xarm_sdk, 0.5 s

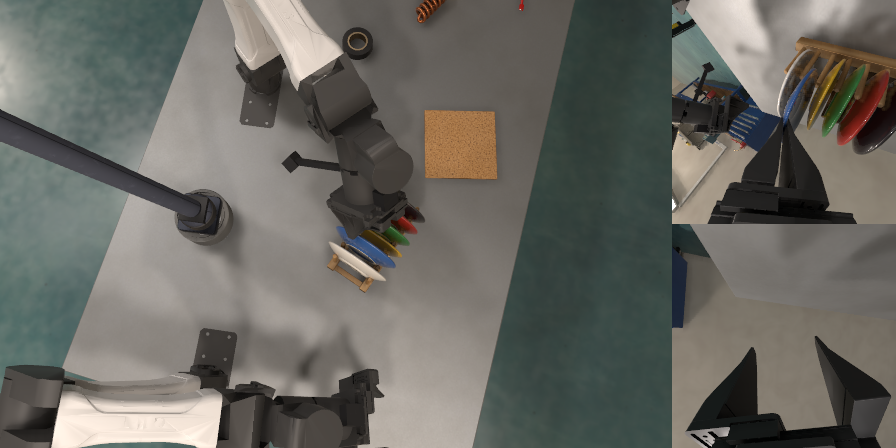R 359 -301 101, 88 3 -47, -17 95 -26, 75. L 276 -14 161, 25 -62 -74, 59 70 -39, 4. Camera 270 -158 950, -3 19 -98, 99 14 0
right.set_servo_cartesian([359.4, -301.4, 101.0, -151.0, 57.2, -144.6])
right.set_gripper_position(850)
left.set_servo_cartesian([275.6, -13.7, 161.4, -152.3, 33.2, 155.9])
left.set_gripper_position(41)

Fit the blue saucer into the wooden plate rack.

right.set_servo_cartesian([359.4, -301.5, 101.0, -151.0, 57.2, -144.7])
left.set_servo_cartesian([276.6, -11.9, 132.4, -152.5, 33.3, 155.5])
left.set_gripper_position(0)
